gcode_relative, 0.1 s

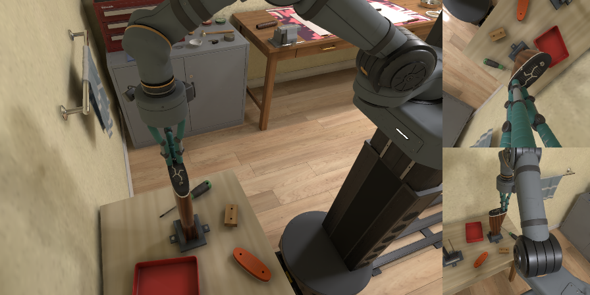R 650 -49 286, -1 0 -100, 0 100 0, 14. Base. Camera 656 417 777, -19 -68 -71, -96 27 0

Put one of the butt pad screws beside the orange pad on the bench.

G91 G1 X0.1 Y-0.3 Z-0.7 A0.3 B-0.1 C-2.0 S0.2
